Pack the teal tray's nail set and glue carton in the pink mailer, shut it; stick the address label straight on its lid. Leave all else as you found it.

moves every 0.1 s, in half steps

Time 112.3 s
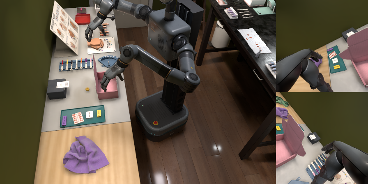C549 R436733578499600500412499452096t517487622i529606624m506607625r482607621e461723671 L469738475500600500588500548096t517513622i529394624m506393625r482393621e572721460

hold
R500496500 L500496500
R500486500e500486500 L500486500e500486500
R500474500e500472500 L500474500e500472500
R502460501e500464500 L502460501e500464500
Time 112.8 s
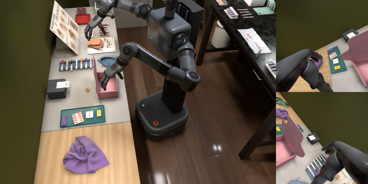C549 R436729578499600500412499452096t517487622i529606624m506607625r482607621e461720671 L468734475500600500588500548096t517513622i529394624m506393625r482393621e572718460

R502450501e499458498 L502450501e498458499
R500448500e499452498 L500448500e498454499
R500452500e500454500 L500452500e498454499
R500456500e500456500 L500458500e500456500
R500456500e500456500 L500456500e500456500
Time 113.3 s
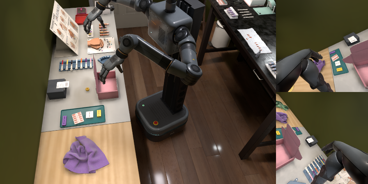C549 R436717578499600500412499452096t517487622i529606624m506607625r482607621e461708670 L469722475500600500588500548096t517513622i529394623m506393625r482393621e572706460

R500456500e500456500 L500456500e500456500
R500458500e500458500 L499456502e498458499
R500460500e500458500 L500460500e500458500
R500464500e501462502 L500464500e502460501
R500460500e500460500 L502460501e502462499
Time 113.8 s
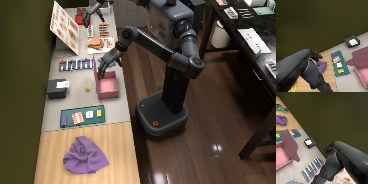C549 R436705578499600500412499452096t517487622i529606624m506607625r482607621e461697670 L468710475500600500588500548096t517513622i529394624m506393625r482393621e572695460

R500460500e500460500 L502460501e500460500
R502458501e500458500 L500460500e500458500
R502464501e501460502 L500464500e500460500
R500474500e503466505 L500472500e502464501
R500486500 L500486500
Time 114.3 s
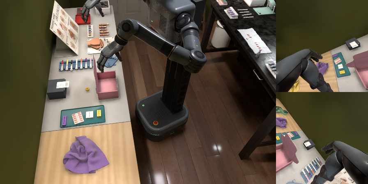C549 R436696578499600500412499452096t517487622i529606624m506607625r482607621e461686671 L469701475500600500588500548096t517513622i529394623m506393625r482393621e572684460

hold
L500500500
hold
hold
hold
B500500503
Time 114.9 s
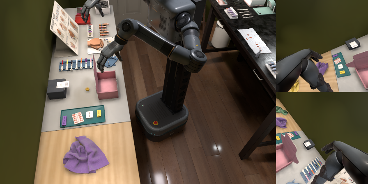C549 R436696578499600500412499452096t517487622i529606623m506607625r482607621e461686671 L469701475500600500588500548096t517513622i529394623m506393625r482393621e572683460

B500500510
B500500521
B500500531
L503500497 B500500540
B500500548
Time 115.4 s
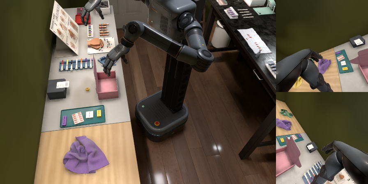C549 R437696567499600500416499445096t517487622i529606624m506607625r482607621e455686662 L478701467500600500583500555096t517513622i529394623m506393625r482393621e583683461

R501500496 L505500497 B500500555
B500500562
B500500568
R502498501 B500500573
B500500577
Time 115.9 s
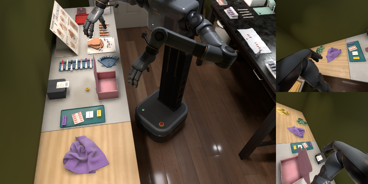C549 R447696537500600500432499427096t517487622i529606623m506607625r482607621e441686633 L511701450500600500568500573096t517513622i529394623m506393625r482393621e614683469

B500500580
L502498501 B500500582
L502498501 B500500583
R500500500 B500500583
B500500582
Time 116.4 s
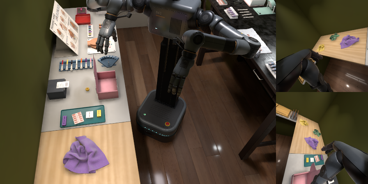C549 R469696504500600499457499410096t517487622i529606623m506607625r482607621e435686594 L556701440500600500543500590096t517513622i529394623m506393625r482393621e648683489

B500500578
B500500574
B500500569
B500500563
B500500556
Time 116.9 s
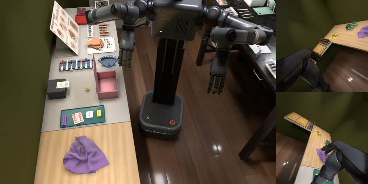C549 R494696482500600499480499402096t517487622i529606623m506607625r482607621e439686558 L594701442500600500519500598096t517513622i529394623m506393625r482393621e673683515

B500500548
R498500501 L498500499 B500500540
L496500499 B500500531
B500500522
R498500501 B500500512
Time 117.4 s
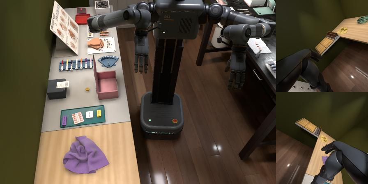C549 R512696472500600499496499400096t517487622i529606623m506607625r482607621e445686541 L618701448499600500503500600096t517513622i529394623m506393625r482393621e683683530

R495500503 L496498501 B502500504
B510500500
B522500499
R500502492 L500504492 B535500499
B546500499
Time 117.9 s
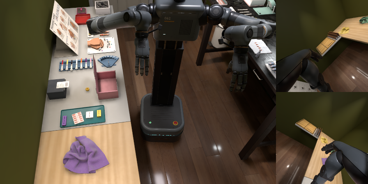C549 R512695467500600499497499400096t517487622i529606624m506607625r482607621e445686532 L618700444500600499502501600096t517513622i529394623m506393625r482393621e683683522

B554500500
B559500500
B560500499
B558500499
B554500499
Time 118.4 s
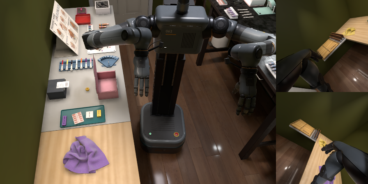C549 R511696432500600499497499400096t517487622i529606623m506607625r482607621e444686501 L617701409500600500503500600096t517513622i529394623m506393625r482393621e682683491

B546500500
B536500500
B524500500
B511500499
B502500497
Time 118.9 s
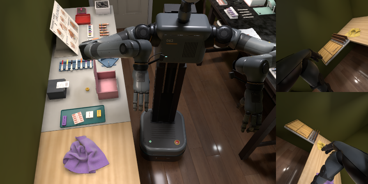C549 R510697414500600500497500400096t517487622i529606623m506607625r482607621e443686485 L616701391500600501503499600096t517513622i529394623m506393625r482393621e681683474

B499500491
B499500482
B500500472
L496504493 B500500465
R495502497 B500500459
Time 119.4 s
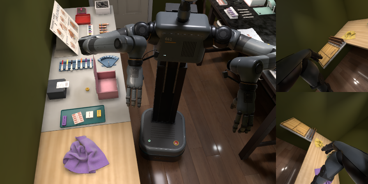C549 R502696420500600499489499401096t517487622i529606623m506607625r482607621e440686494 L605701389499600500510500599096t517513622i529394623m506393625r482393621e676684466

B500500453
L498496506 B500500447
B500500441
B500500435
R498502499 B500500430
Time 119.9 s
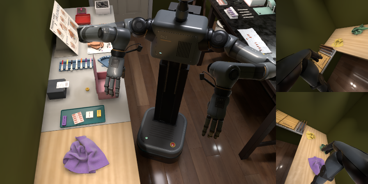C549 R479696436500600499469499405096t517487622i529606623m506607625r482607621e434686521 L574701384500600500530500595096t517513622i529394623m506393625r482393621e659684444

L496500499 B500500426
B500500423
R499498504 B500500420
B500500417
B500500415
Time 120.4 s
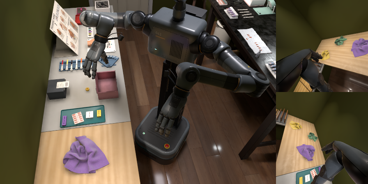C549 R454696465499600500443499418096t517487622i529606623m506607625r482607621e435686559 L529701387500600500556500583096t517513622i529394623m506393625r482393621e629684421

B500500415
B500500415
B500500415
B500500417
B500500419
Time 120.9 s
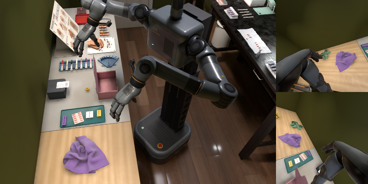C549 R437696502499600500420499439096t517487622i529606623m506607625r482607621e449686598 L485701406500600500579500561096t517513622i529394623m506393625r482393621e590684407

B500500422
B500500425
B500500429
B500500435
B500500440
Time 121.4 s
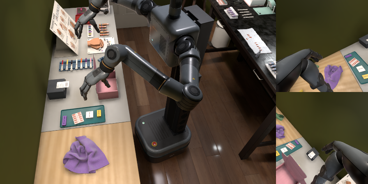C549 R433696535499600500408499461096t517487622i529606623m506607625r482607621e470686628 L455701429500600500592500540096t517513622i529394623m506393625r482393621e554684405

L502500499 B500500447
B500500453
R501500496 B500500459
B500500466
L501500498 B500500474
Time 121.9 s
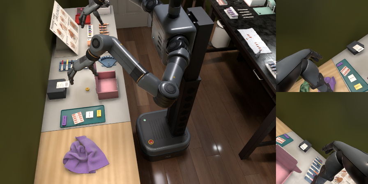C549 R435696560499600500402499480096t517487622i529606623m506607625r482607621e487686642 L437701453500600500598500521096t517513622i529394623m506393625r482393621e532684408

L501500496 B500500482
R501498498 B500500489
R501498496 L503500497
hold
hold
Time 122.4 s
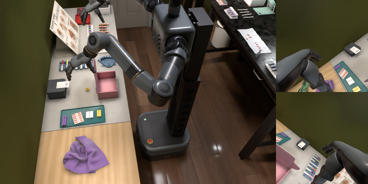C549 R436696565499600500401499483096t517487622i529606623m506607625r482607621e491686645 L434701457500600500598500517096t517513622i529394623m506393625r482393621e528684410

hold
hold
L493522502500498500500t500499500i500501500m500501500r500501500
L487548503500496500500t500494502i499506501m500507500r501507500
L479574503500494500500t500489502i499511501m500512500r501512500
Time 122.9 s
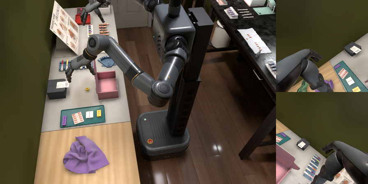C549 R436696565499600500401499483096t517487622i529606623m506607625r482607621e490686645 L433706457500600500598500519096t517511622i529396624m506395625r482395621e527686410

L473592501500494500500t500486501i499514501m500512500r501512500
L470600503500492500500t500492501i500502500m500501500r501506500
L470600503500492500500t500493500i500503500m500501500r500505500
L470598505499492502500t500501500i500502500m500503500r500502500
L472600505501492502500t500498499r500504500
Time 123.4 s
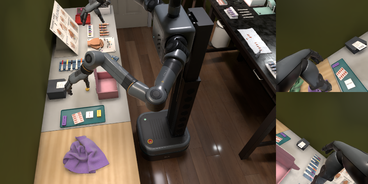C549 R436696565499600500401499483096t517487622i529606623m506607625r482607621e490686645 L426729457501600500597499525076t517498624i528406625m506403625r483407621e523698413

L472600503501492502500i500503500m500505500r500502500e485544519
L470600503499492502500t500494500i500503500m500501500e482544522
L470600503500492500500t500484500i499510500m500505500e481544524
L470602505500492500500t500501500i500501500m500502500e480546528
L470598505499492502500i500498500m500501500
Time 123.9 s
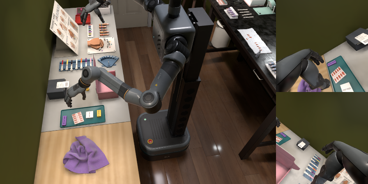C549 R436696565499600500401499483096t517487622i529606623m506607625r482607621e490686645 L418756458501600500595499532060t517489624i527415625m506410625r484410621e518710419

L470600503499492502500t500509500
L470598503499492502500
L472594503499492502500t500501500
L477574502499492502500
L483554502
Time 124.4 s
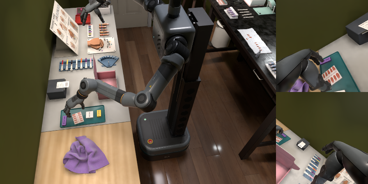C549 R436696565499600500401499483096t517487622i529606623m506607625r482607621e490686645 L410784459501600500592499540070t517497624i527411625m506410625r484410621e513722429

L492526500e493506511
hold
L501498498
hold
L501504498
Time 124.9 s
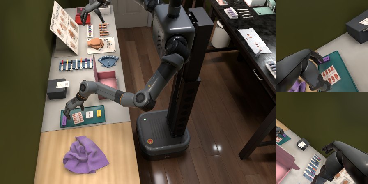C549 R436696565499600500401499483096t517487622i529606623m506607625r482607621e490686645 L409788459500600500592500540070t517497624i527411625m506410625r484410621e512723431

L501522496500498500500
L504542493
L505548495
L503544497
L501534498
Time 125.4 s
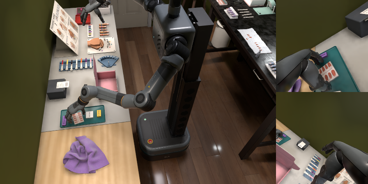C549 R436696565499600500401499483096t517487622i529606623m506607625r482607621e490686645 L410797457500600500591500541070t517497624i527411625m506410625r484410621e513726433

L502528501
L500516500
hold
L502506501
hold
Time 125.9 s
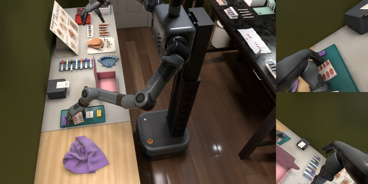C549 R437696565499600500401499483096t517487622i529606623m506607625r482607621e490686645 L409800457500600500591501541070t517497624i527411625m506411624r484410621e513727435

Lt500497500i500502500m500503500r500503500
L502502501t500495500i500504500m500505500r500505500
L502500501
L501498498t500495500i500504500m500505500r500505500
Lt500495500i500504500m500505500r500505500
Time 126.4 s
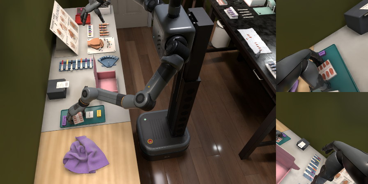C549 R436696565499600500401499483096t517487622i529606623m506607625r482607621e490686645 L410800458500600500591500541062t517493624i527414625m506415624r484414621e513727434

Lt500496500i500504500m500505500r500505500
Lt500501500i500505500m500500501r500505500
Lm500499500r500501500
Lt500496500i500501500m500501500
Lt500488500i500502500m500503500r500501500
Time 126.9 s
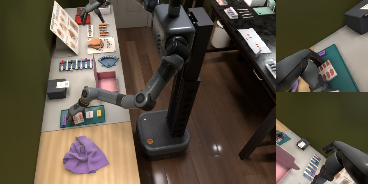C549 R436696565499600500401499483096t517487622i529606623m506607625r482607621e490686645 L410800457500600500591500541059t517494624i527419625m506417625r484419621e513727434

Lt501483499i500504499m500504499r500502500
Lt501485499i500506499
Li499508499m500505499
hold
hold
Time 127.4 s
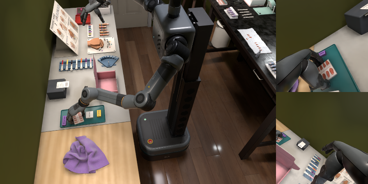C549 R436696565499600500401499483096t517487622i529606623m506607625r482607621e490686645 L410800457500600500591500541055t517490624i527418624m506418624r484418621e513727434

L500476500
L506452502e504476478
L525434507500508500500
L548432513500518500500
L572452517500528500500
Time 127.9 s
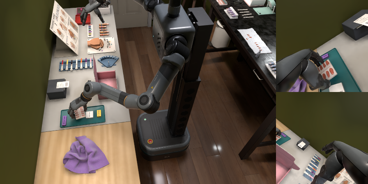C549 R436696565499600500401499483096t517487622i529606623m506607625r482607621e490686645 L416786459499600499594501533055t517490624i527418624m506418624r484418621e517722427

L590478521501534498500
L595494523501536498500
L595498523502538499500e563466454
L593500524502538499500e558462459
L592500526501536498500e554462467
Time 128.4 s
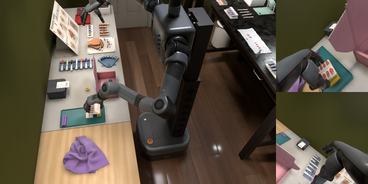C549 R436696565499600500401499483096t517487622i529606623m506607625r482607621e490686645 L441784466499600500600501500055t517490624i527418624m506418624r484418621e535714414

L585498530501536498500
L578494535501536498500
L570490541500538500500
L560486547500538500500
L551486550501536498500
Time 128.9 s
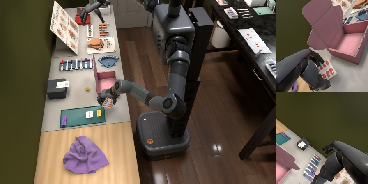C549 R436696565499600500401499483096t517487622i529606623m506607625r482607621e490686645 L460782476499600499594500466055t517490624i527418624m506418624r484418621e544706409

L541482556501536498500
L530482561501536498500
L518484567500536500500
L506490572500536500500
L493494575501536498500e435508518
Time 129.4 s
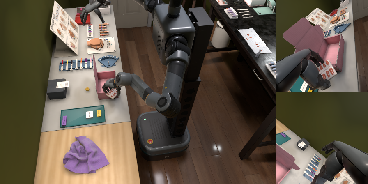C549 R436696565499600500401499483096t517487622i529606623m506607625r482607621e490686645 L465778492500600499580500440055t517490624i527418624m506418624r484418621e538705410

L479496579501536498500
L470498583500536500500
L466502584500536500500
L465502580502534501500t499486499i500507500
L471500565502528501500
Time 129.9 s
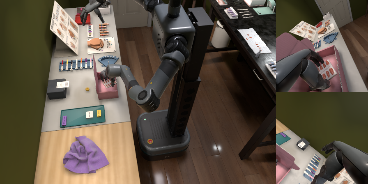C549 R436696565499600500401499483096t517487622i529606623m506607625r482607621e490686645 L457778516500600500553500415055t517490624i527418625m506418624r484418621e516709420

L480500546500520500500
L490500524
hold
hold
hold
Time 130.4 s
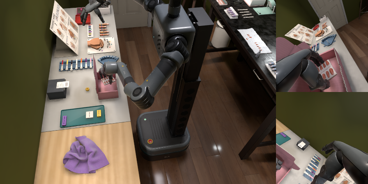C549 R436696565499600500401499483096t517487622i529606623m506607625r482607621e490686645 L455778520500600500548500412055t516490624i527418625m506418624r484418621e509709425

L498522499
L496546501t501486499
L496572501
L496582499
L500572500
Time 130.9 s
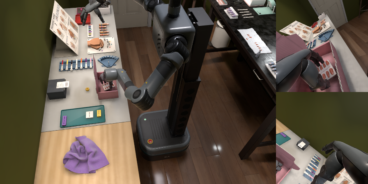C549 R436696565499600500401499483096t517487622i529606623m506607625r482607621e490686645 L454794520501600500548499412055t516490624i527418625m506418624r484418621e510716428

L500550500
L500532500
L502520501
hold
L500502500
hold
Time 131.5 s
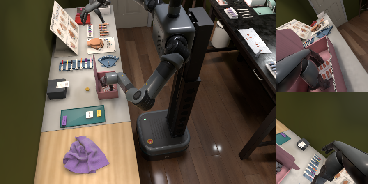C549 R436696565499600500401499483096t517487622i529606623m506607625r482607621e490686645 L454800520500600500548500412057t516492624i527418625m506418624r484418621e511720430

hold
Lt501493500i500503500m500502500r500501500
Lt500501500i500501500m500501500r500501500
Li500499500m500499500r500499500
Lt500501500i500498500m500498500r500498500
Lt500501500i500497500m500497500r500497500
Lt500502500i500496500m500496500r500496500
Lt500506500i501492500m500492500r499493500
Li501491500m500491500
Lt501505500i501492500m500492500
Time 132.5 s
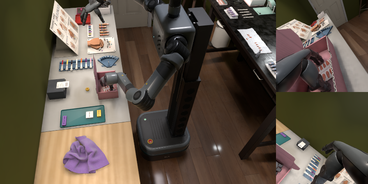C549 R436696565499600500401499483096t517487622i529606623m506607625r482607621e490686645 L454800520500600500548500412069t516497624i527411625m506412624r484411621e511720430

Lt501500500i500496500
L500488500i500501500
L500464500t500498500i500503500e492476490
L500434500m500501500e490460481
L502412499m500503500
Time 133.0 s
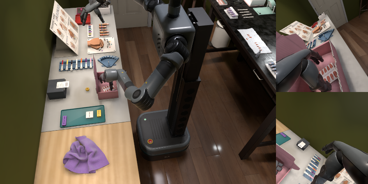C549 R436696565499600500401499483096t517487622i529606623m506607625r482607621e490686645 L454791520500600500548500412072t517497624i528410625m506407624r484410621e510716428

L509410482500498500500
L522428454500496500500m500502500
L536456427500492500500
L544484410502490501500
L548500403502490501500
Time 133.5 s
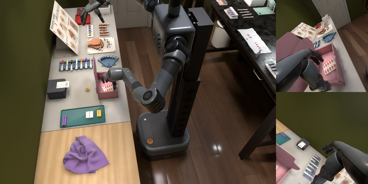C549 R436696565499600500401499483096t517487622i529606623m506607625r482607621e490686645 L462777504499600501553501416071t517497624i528410625m506409624r484410621e521703415

L546506402500490500500
L536508402500486500500
L520508400500482500500
R499500502 L492508403502476501500
L461510411501468502500
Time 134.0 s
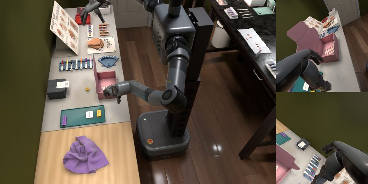C549 R436696565499600500401499483096t517487622i529606623m506607625r482607621e490686645 L467779480497600501565503424071t517497624i528410625m506409624r484410621e542691406

L434512427501464502500
L415510447501464504500
L402508462503464505500e470542511
L398508469503464505500
R500500500 L395508475501464504500
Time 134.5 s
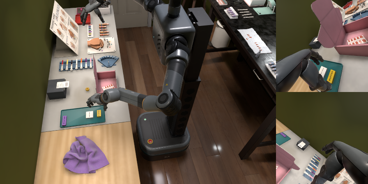C549 R436696565499600500401499483096t517487622i529606623m506607625r482607621e490686645 L445781465493600502586507450071t517497624i528410625m506410624r484410621e538699408

L395508475501464504500
L395506475500464506500
L394508477500464506500
L394508479500464506500
L394506477500464506500e439542550
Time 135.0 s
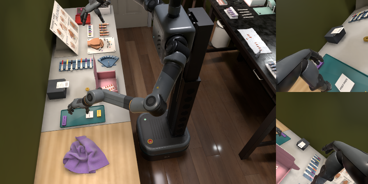C549 R436696565499600500401499483096t517487622i529606623m506607625r482607621e490686645 L417783458490599501598510481071t517497624i528410625m506410624r484410621e524713417

L394506477500464506500
L396506479500466506500
L409506483501470504500
L429504486501476504500
L456502493499484504500
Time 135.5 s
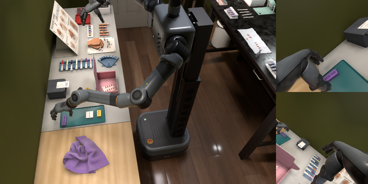C549 R436696565499600500401499483096t517487622i529606623m506607625r482607621e490686645 L391785451486599499598514511071t517497624i528410625m506410624r484410621e508720433

L482500499
hold
hold
hold
hold
